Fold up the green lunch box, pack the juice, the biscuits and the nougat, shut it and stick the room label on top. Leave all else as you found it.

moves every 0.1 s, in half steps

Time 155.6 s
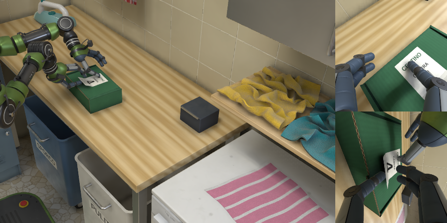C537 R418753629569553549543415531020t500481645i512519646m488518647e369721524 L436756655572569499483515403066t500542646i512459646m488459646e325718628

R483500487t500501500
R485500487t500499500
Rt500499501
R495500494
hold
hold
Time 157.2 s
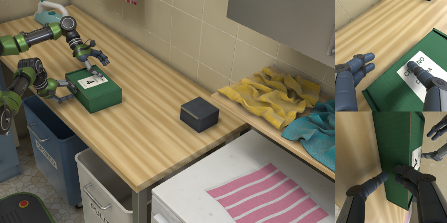C537 R409768622570553549543415531012t500486644i512515646m488514646e368720515 L439756655572569500484517403065t500542645i512459646m488459646e327717629

Rt500497501 L464508474
Rt500497501 L464508473
L464508473t500504500
L464506473
L464506473t500506500
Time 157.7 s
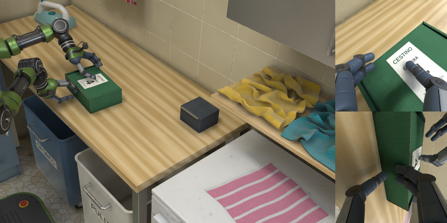C537 R409769623569553549543415531015t500483645i512516647m488515646e368720515 L431756650572569500484517403062t500538645i512459646m488459646e320720624

L466506473t500507501
L466506473t500507501
L466506473t500507501
L464508473
L464508473t500506500
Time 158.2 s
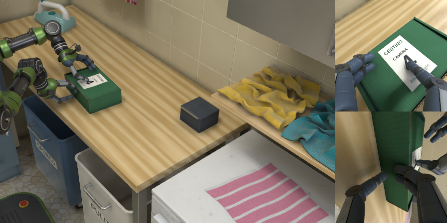C537 R409768622569553549543415531015t500483645i512515647m488515646e368720515 L424756644573569500484517403065t500541646i512459646m488459646e312721620

L466506473
L476496482t500507500
R497496497i500501500 L485482493
R491486481 L481458513501496498500
R487474460501500502500t500497500i500503500m500503500 L467438532497492495500t500498500
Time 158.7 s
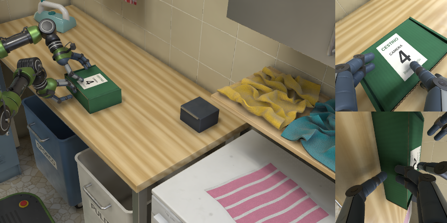C537 R408767621569553549543415531015t500483645i512516647m488516647e368720514 L419752644572569501485517403071t500547646i512459646m488459646e308721617

R500462437505504506500 L453434546496490493500t500495500
R521454425509510511500t500496500i500504500m500504500 L447438557494490492500
R538452422510512514500t500497500i500504500m500504500 L445448565494490492500
R547450427512514514500t500496500i500504500m500504500 L445454571494490492500
R552450438512514514500t500496500i500504500m500504500 L446464576496490493500
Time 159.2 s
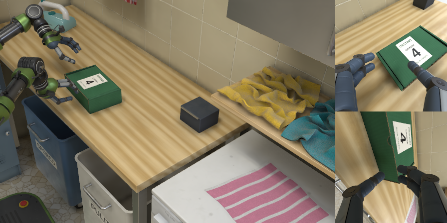C537 R414757605567556548553418521026t500478645i512521647m488521647e363717500 L408739658576564504494513401066t500543646i512459646m488459646e305721616

R554450447512514514500t500496500i500504500m500504500 L447472580496490493500
R556450459512514514500t500496500i500504500m500505500 L446480582498490493500
R558448467512514514500t500496500i500504500 L449486579497490495500
R561446477512514514500t500495500i500505500m500505500 L463494554
R567446485512514514500 L482498526
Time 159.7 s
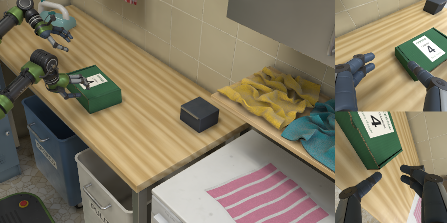C537 R426746597566559547563423508037t500472646i512526647m488526647e353717502 L398736674579561507501511401066t500543646i512459646m488459646e307721618

R575446494510514514500t500495500i500505500m500505500 L496500505500500500500
R577448500510512514500t500497500
R554464502508508509500
R525484499 L499498498
hold
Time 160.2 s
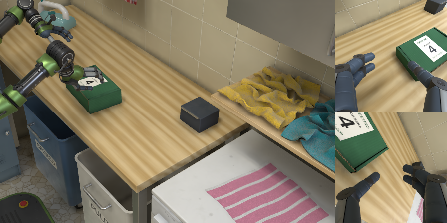C537 R440737597564562546570429498046t500468646i512531647m488531647e357720514 L398736675579561507500511401066t500543646i512459646m488459646e307721619

hold
hold
hold
hold
hold
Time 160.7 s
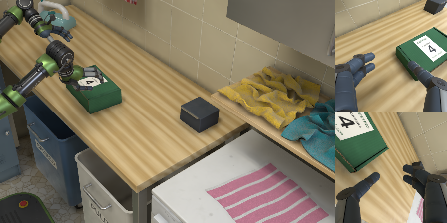C537 R440737596564562546570429498046t500468646i512531647m488531647e357720514 L397736675579561507501511401066t500543646i512459646m488459646e307721618

L501500498
hold
hold
R499498498
hold
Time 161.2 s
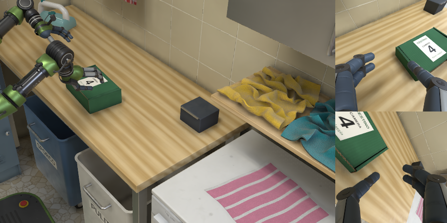C537 R440737596564562546570429498046t500468646i512531647m488531647e357719514 L397736674579561507501511401066t500543646i512459646m488459646e307721618

hold
hold
hold
hold
hold
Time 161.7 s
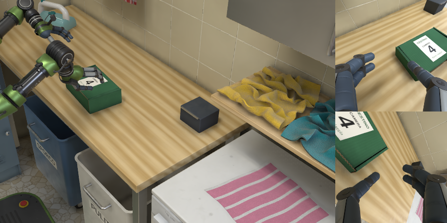C537 R440737596564562546570429498046t500468646i512531647m488531647e357720514 L398736674579561507501511401066t500543646i512459646m488459646e307721618

done
